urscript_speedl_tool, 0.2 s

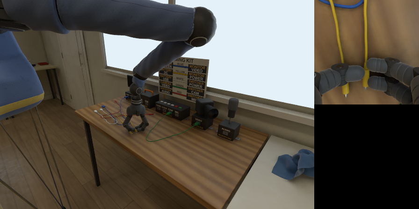R -136 539 894, -7 100 -2, 94 7 34, 3, tips 0 -15 157, 15 9 158, -15 13 157. Base. Camera 540, 0 38 92, 100 1 0

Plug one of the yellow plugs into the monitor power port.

speedl(in_tool([0.000, -0.002, -0.006, 0.00, 0.00, 0.00]), a=5)
rq_move(255)
set_thumb([0.000, -0.005, 0.003])
set_index([0.000, 0.005, 0.003])
set_middle([0.000, 0.005, 0.003])
set_base([0.000, 0.000, 0.00])
